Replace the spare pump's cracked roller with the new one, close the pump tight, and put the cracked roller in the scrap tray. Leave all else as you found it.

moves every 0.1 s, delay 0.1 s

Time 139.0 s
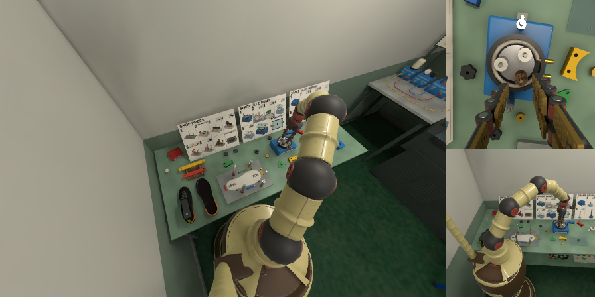C557 R612717413500600500555500417035e580585335

R499521497
R499519498
R499514498
R499509499
R499504499
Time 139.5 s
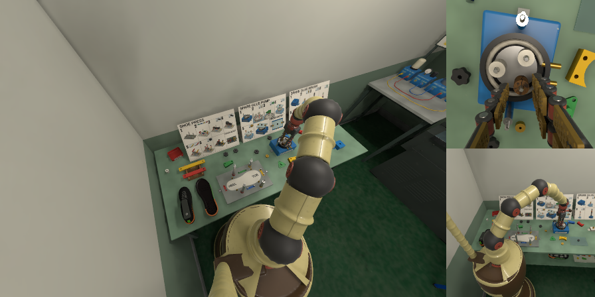C557 R612727413500600500556500417035e581591337

hold
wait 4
R499498498500500500483
hold
hold
hold
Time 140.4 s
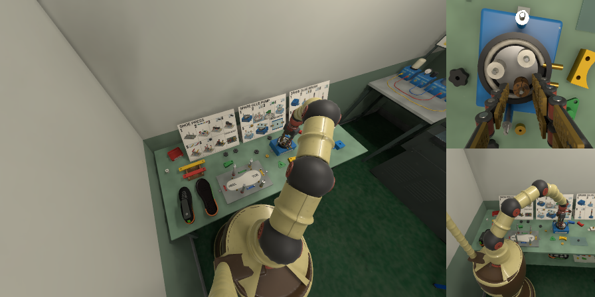C557 R612729413500600500556500417035e581592338

hold
hold
hold
hold
R499493499500500500494
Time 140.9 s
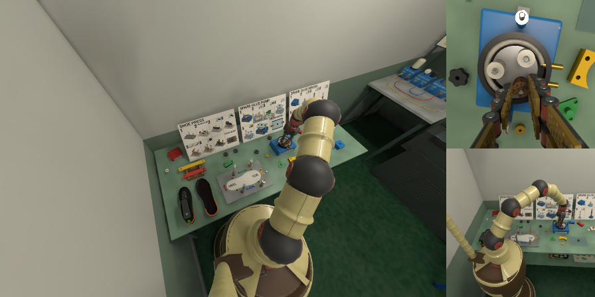C557 R612729413500600500556500417022e581592338

R499484499
R499476499
R499472499
R496465499500502500500
R490457498500504500500
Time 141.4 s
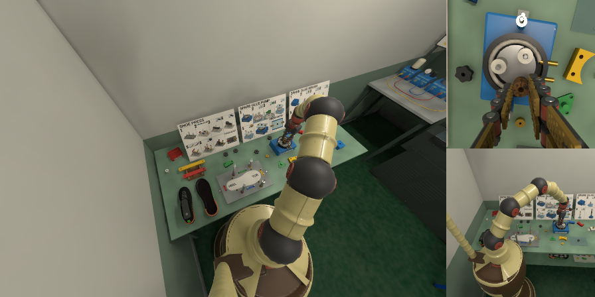C557 R612719412500600501556501417022e579584334

R478456496500507500500
R463465492500510500500
R452477490500511500500
R447488489499511500500
R446495488499511501500
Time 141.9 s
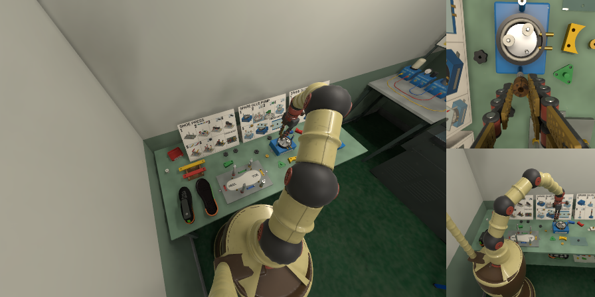C557 R598703410501600502543501410022e570572328

R446499488500511501500
R446498488500512501500
R445498487500512501500
R445498487500511501500
R445498488500511500500
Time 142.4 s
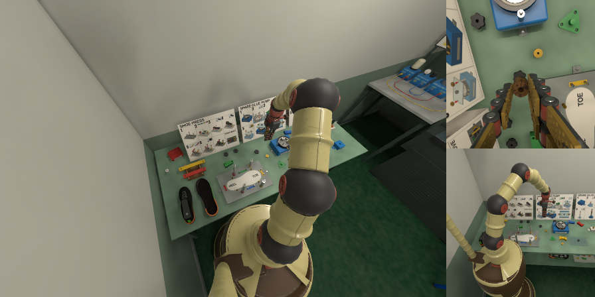C557 R570702404501600501523501403022e556565324

R446498488500511501500
R446498489500511501500
R446497489500512501500
R446497489500512501500
R446498489500511501500
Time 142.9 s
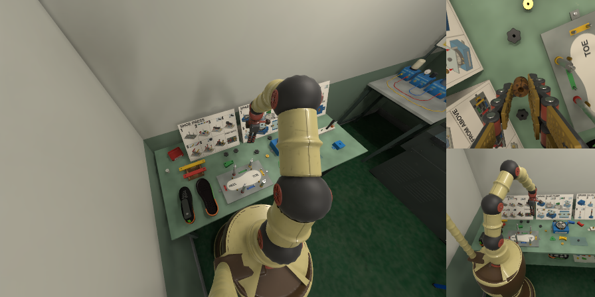C557 R541702398501600501502501400022e543561320

R446498490500511501500
R446498490500511501500
R446499491500511501500
R446499491500511501500
R447499491500511502500
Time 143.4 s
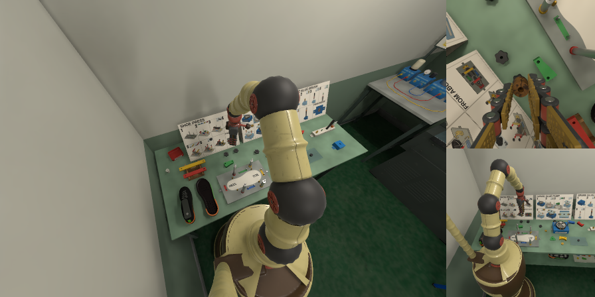C557 R512701393502600500481501402022e529560318

R447498492500512502500
R447499492500512501500
R447499493500511501500
R447500493500511501500
R447500494501511501500
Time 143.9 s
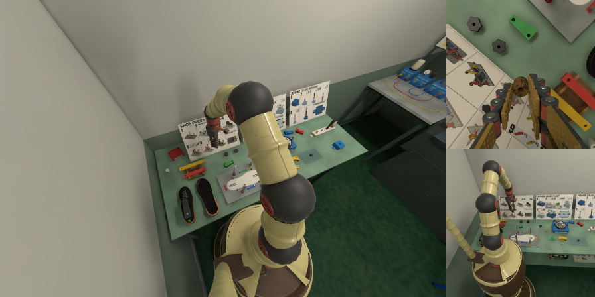C557 R483702388502600500461500408022e515563317

R447501494500511501500
R447502495500511502500
R447502496501512502500
R447504497501512501500
R447505498500511501500
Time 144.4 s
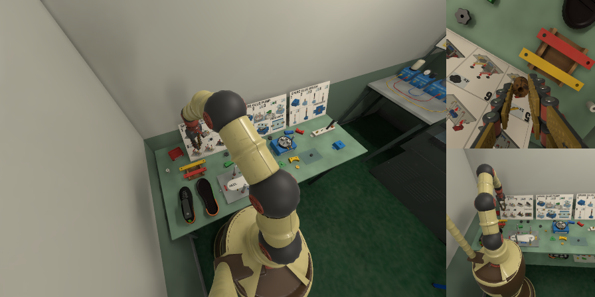C557 R455703386501600500442501419022e501569317

R447507499500511501500
R448509501501511501500
R449512503501511501500
R451515505500511502500
R454520509501510502500
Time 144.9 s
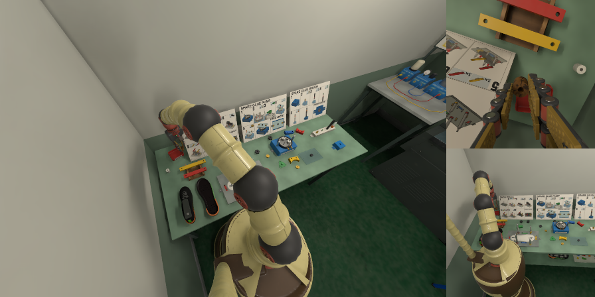C557 R426709386502600500426501432022e485583319

R458526513501508501500
R465533517
R474538521
R484538521501500502500
R494531518
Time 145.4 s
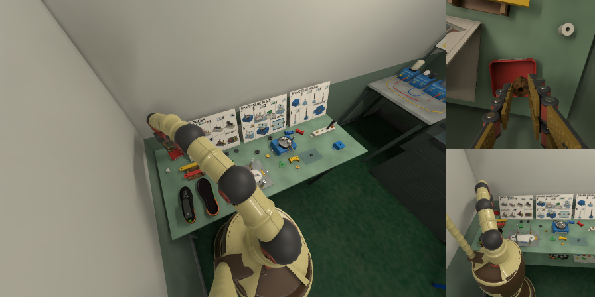C557 R405724393502600499419501441022e472611326

R500519512
R503507505
hold
hold
hold
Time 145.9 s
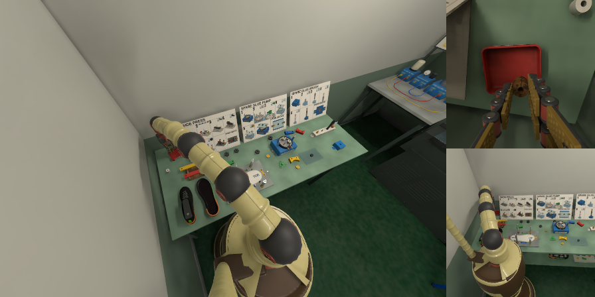C557 R402734398500600500419500441022e471623329

hold
hold
R504497499
R504497499
hold
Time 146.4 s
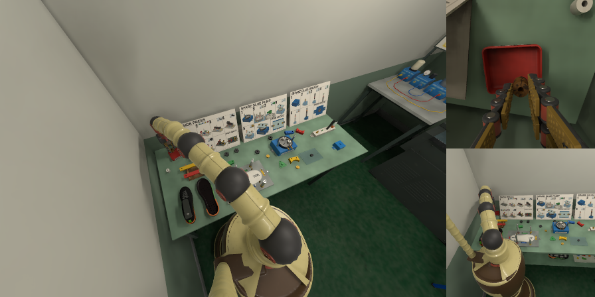C557 R403734399500600500419500441022e471623329

hold
R509504496
R515511494
R513517495
R506518497
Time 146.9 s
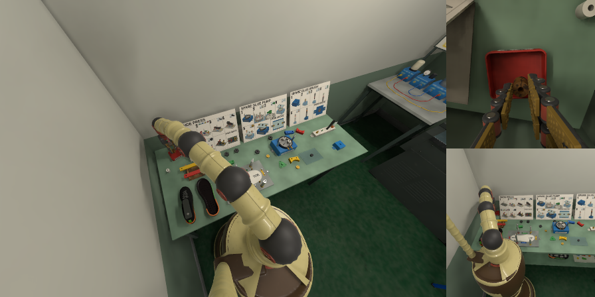C557 R406737398501600500419500441022e472622329

R502515498
R501510499
R501502499501500501500
R502499498
hold
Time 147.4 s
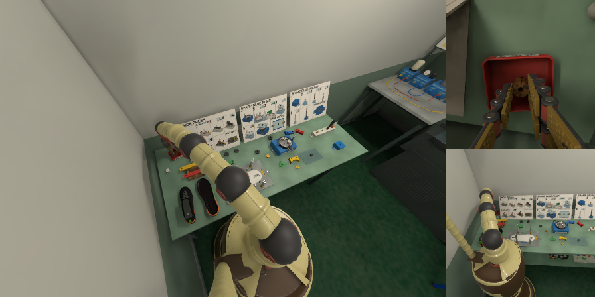C557 R407744398500600500419500441022e472626330

hold
R502499499500500500520
hold
hold
hold
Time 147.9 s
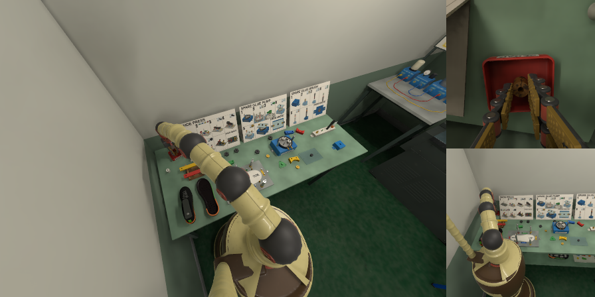C557 R406744398500600500419500442023e472626330

hold
R501496498500500500500
hold
hold
R502497499
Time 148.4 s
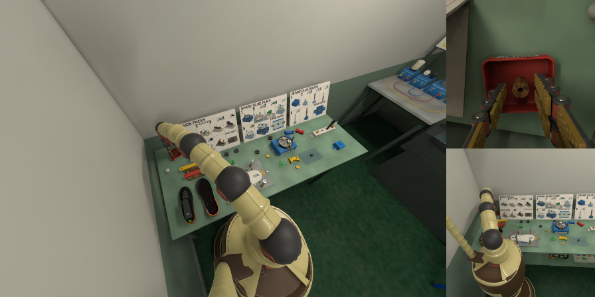C557 R407744398500600500419500442042e472626330

R502489499
R502480498
R500470492500499500500
R498468483500494500500
R494474471500476500500
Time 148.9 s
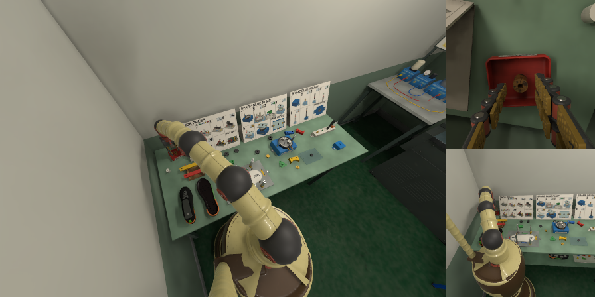C557 R407738396500600500419500441042e472619328

R492485461500458499500
R491494456500450499500
R491499456499449499500
R492503456499448499500
R492505457499450499500
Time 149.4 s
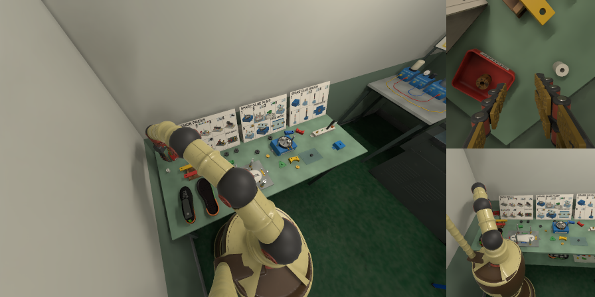C557 R402731378500600501477501403042e470605319

R493506462499460500500
R495505470499472500500
R498502483500486500500
R500499495500496500500
hold
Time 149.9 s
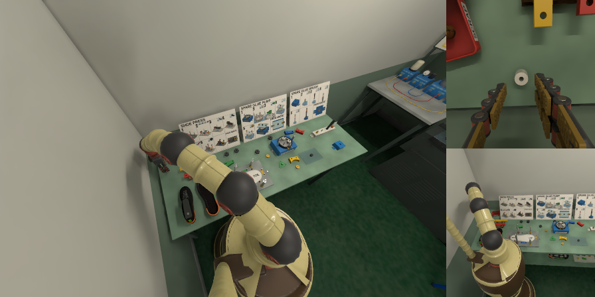C557 R399735361500600501539500408042e466601311

hold
hold
hold
R501497498
R501497498
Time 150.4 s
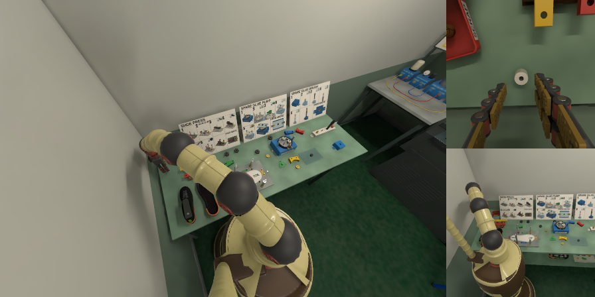C557 R399735361500600500539500408042e466601311

hold
R501498499
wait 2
R503506499
R505515500500499501500
R505519500
R503516500
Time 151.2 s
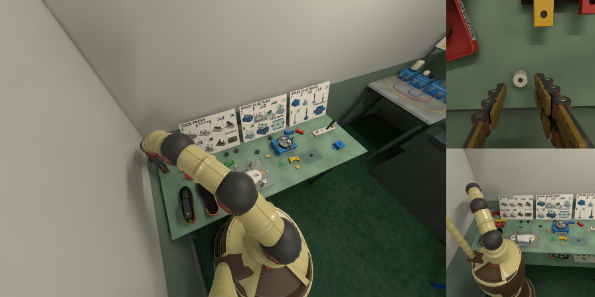C557 R399740361500600500540500408042e466604312

R502512499
R502509498
R501503499
hold
hold
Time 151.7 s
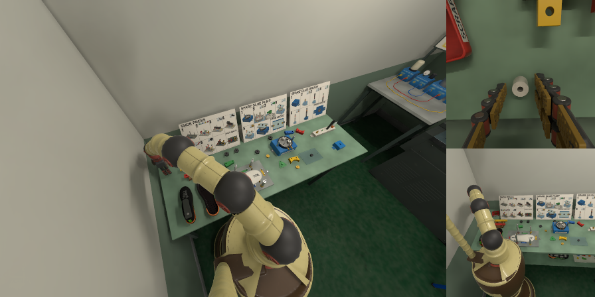C557 R400745361500600500540500408042e465608312

R502497499500500500476
hold
R501498499
hold
hold
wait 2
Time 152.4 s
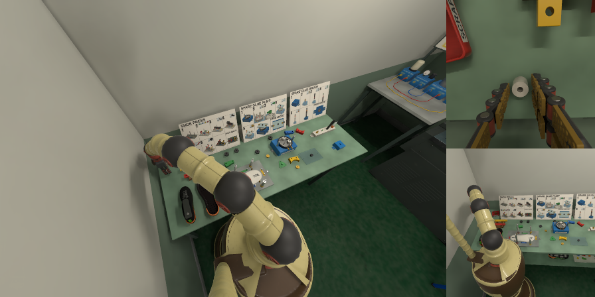C557 R399745361500600500540500408029e465608313

hold
hold
R501498499500500500494
R501496499
R501485499
R502471500
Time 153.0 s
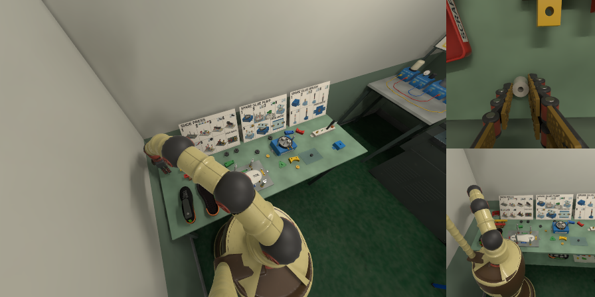C557 R400745361500600500540500408022e465608312

R503456500
R505448500
R510445502500499499500
R517447505
R526452509499499499500
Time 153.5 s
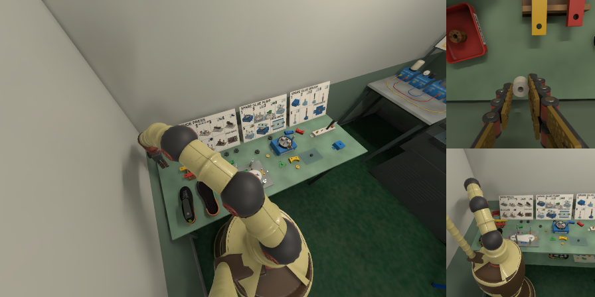C557 R402721362499600501541501409022e470592310

R535457511499499500500
R544467513500498500500
R549475515500498499500
R551483516
R552489517
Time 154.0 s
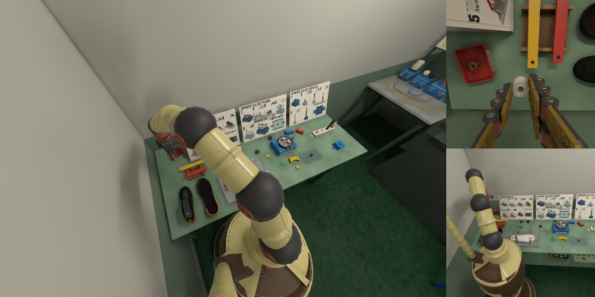C557 R425703370499600500543501410022e487572309

R554495517500499499500
R554497516500498499500
R554498515
R555498514500499499500
R555498514
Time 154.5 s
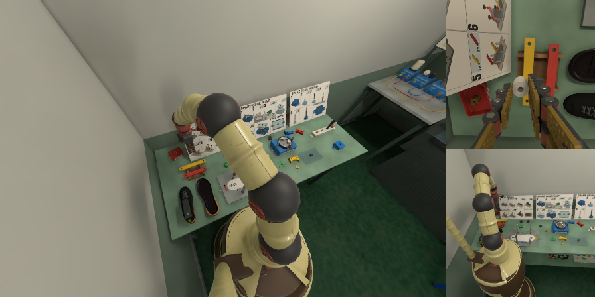C557 R450702378499600500545500411022e499567312

R555498514500499499500
R555499513500499499500
R555499512500499499500
R554498512500499500500
R555498511500498500500
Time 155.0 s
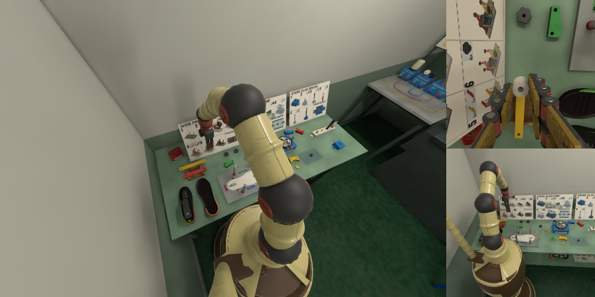C557 R478702386499600500547500412022e513563315

R555498511
R555498510500499499500
R555498510
R555498510501499499500
R555498510501498499500
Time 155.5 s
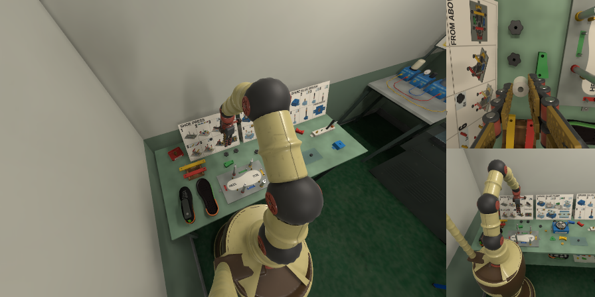C557 R507702392499600500549500413022e526561318

R556498509
R556498509500499499500
R555499509500499499500
R555499510500499499500
R555498510500499499500
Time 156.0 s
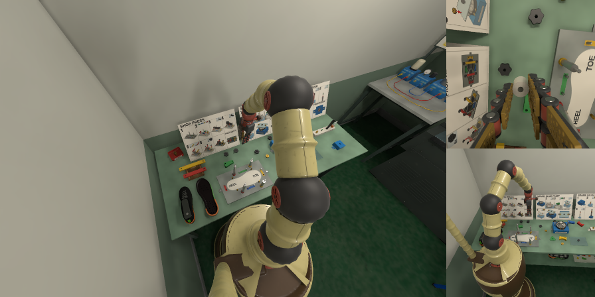C557 R536702398499600500551501414022e540561320

R555498509500499499500
R555499508500499499500
R555498508500499499500
R554499508500499499500
R554498509
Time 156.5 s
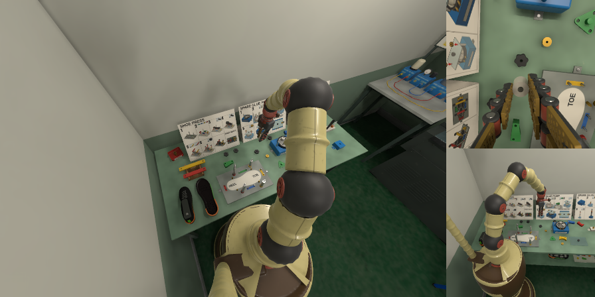C557 R565702404499600499553500415022e553564324

R554499508500499499500
R554498508501498499500
R554499508
R553502508500499499500
R551508508500499499500
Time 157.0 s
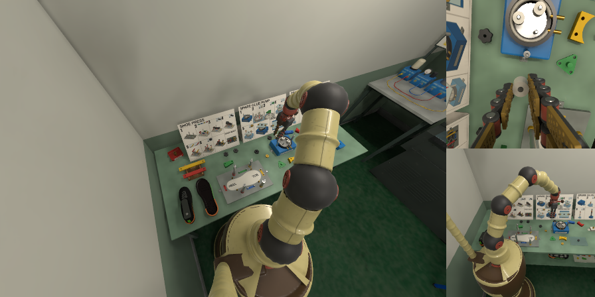C557 R594702409499600500555501416022e568570327

R545520508
R536530506
R521533503
R508528500
R500516498
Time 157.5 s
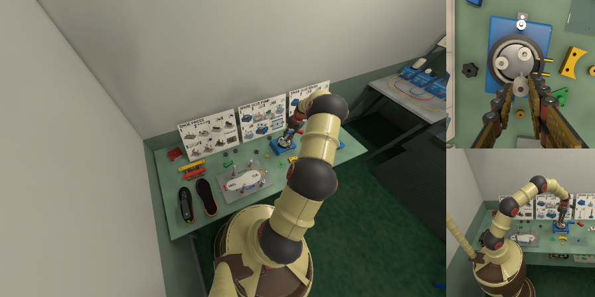C557 R612716413499600499556500417022e579584334

hold
hold
hold
hold
hold
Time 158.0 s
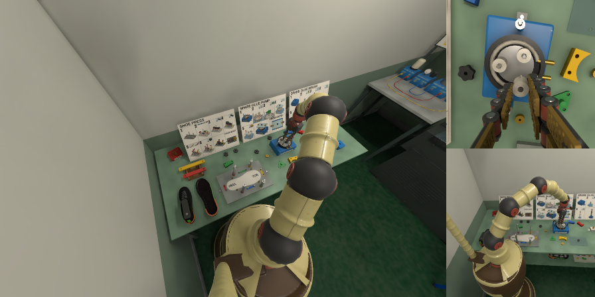C557 R613719413500600500555500417022e580586335

R498499499
R497499499
R497498499
hold
hold
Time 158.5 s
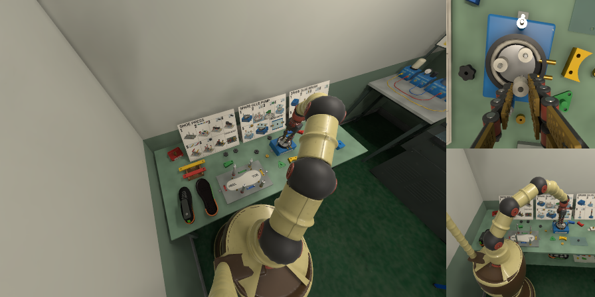C557 R612719413500600500555500417022e580586335

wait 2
R499499498
R499500498
R499502498
R499503498
R499504498
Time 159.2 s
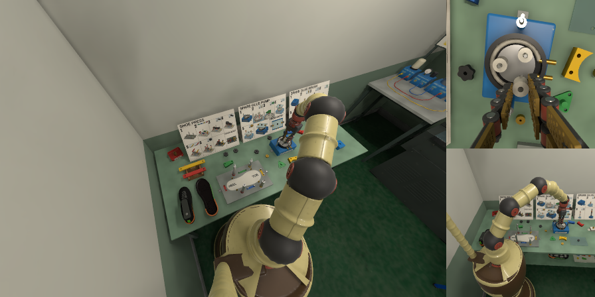C557 R612720413499600500555500417022e580587335

R499504499
R499504499
R499503499
R499504499
R499504499
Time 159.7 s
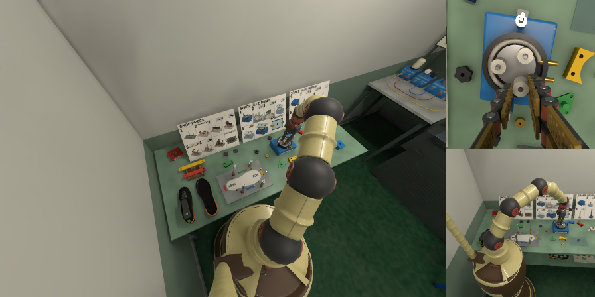C557 R612723413500600500555500417022e580588336

R499504499
R499503499
R499503499
R499504499
R499504499
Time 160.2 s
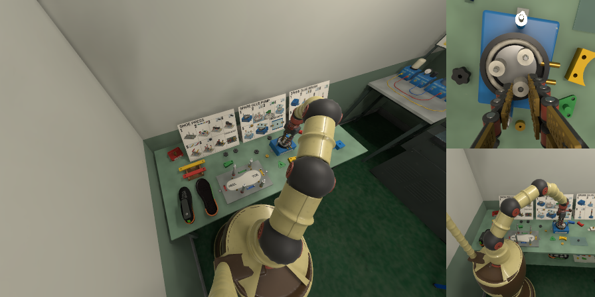C557 R612726413500600500555500417022e581590337

R499504499
R499504499
R499504499
hold
R499498498
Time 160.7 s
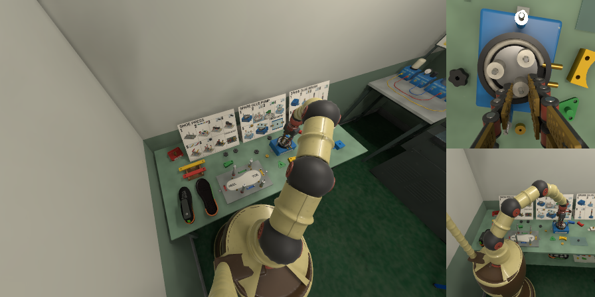C557 R612729413500600500555500417022e581592338

hold
hold
R499498499
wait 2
R499498499500500500514
R499498499500499499512
hold
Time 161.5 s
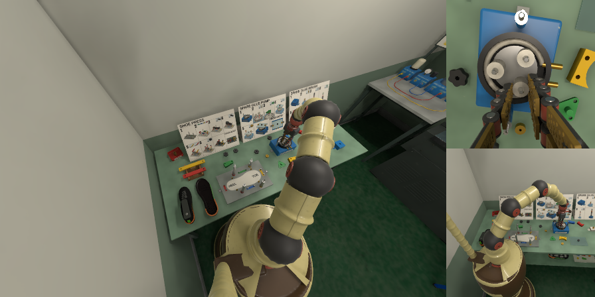C557 R612729413500600500556500417022e581592338

R499498499501500500500
hold
hold
R499498498
hold
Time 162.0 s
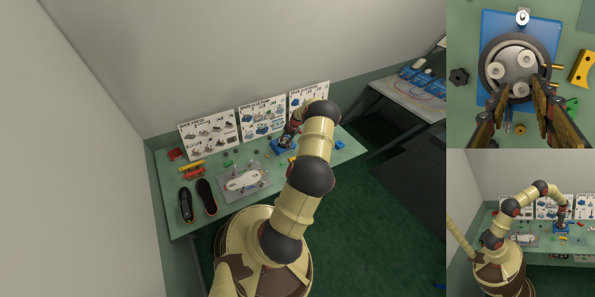C557 R612729413500600500556500417034e581592338

R499496498
R499489499
R499480499500502500500
R499468497500513500500
R499459494500525500500
R498456485500532500500
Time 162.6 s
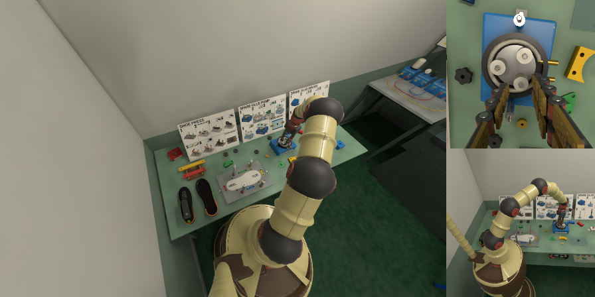C557 R612722412500600500549500413034e580587335

R497461476500535500500
R495476463500537500500
R494492455500538500500
R493507452499538500500
R494518455499538500500
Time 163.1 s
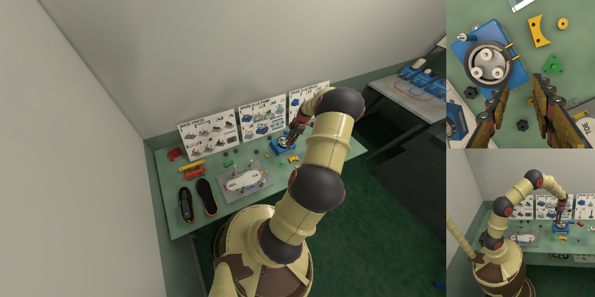C557 R611707398501600501486501401034e577571323

R494530462499538501500
R495538470500538501500
R497543479500538500500
R498544486500536500500
R498537492500527500500
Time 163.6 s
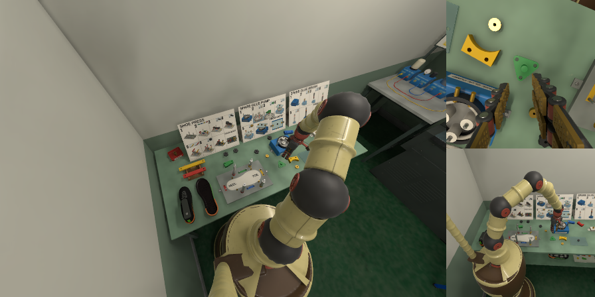C557 R609724381500600500425500434034e580573322

R498527496500518499500
R498514498500509499500
hold
hold
hold
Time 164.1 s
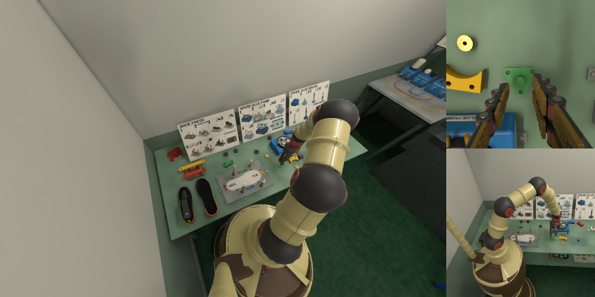C557 R608737378500600499409500459034e582582326

hold
hold
R500510499501500500500
R500521499
R500523499501500501500
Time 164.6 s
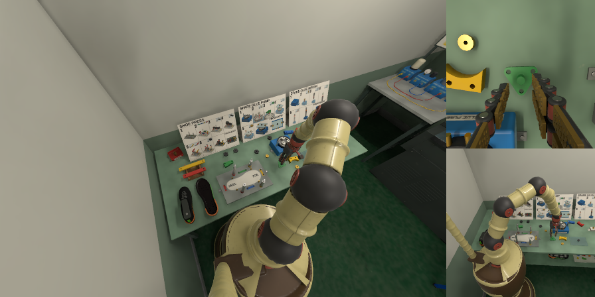C557 R609739379500600500409500459034e582583326

R499516499
R499507498
hold
hold
hold
